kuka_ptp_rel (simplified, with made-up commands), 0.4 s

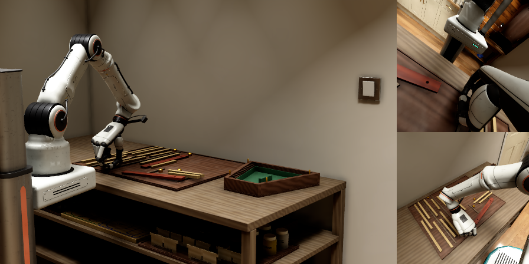R joints -7 42 91 -18 99 164, 513 85 840, 0 0 -100, -98 22 0, 5, tips 24 46 154, 26 84 156, 9 62 93, -14 58 83, -30 58 75. Torso joints 530. Base. Camera -1358 -1353 1414, 87 47 -18, 48 -88 0

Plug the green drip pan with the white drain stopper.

PTP_REL {A1 3.37, A2 -4.09, A3 -0.46, A4 -6.96, A5 6.98, A6 -7.15}
GRIP(0.0)
SET_middle({middle_x 0.0, middle_y 2.3, middle_z -2.0})
SET_ring({ring_x 0.4, ring_y 1.7, ring_z -1.8})
SET_little({little_x -0.4, little_y 0.3, little_z -1.1})
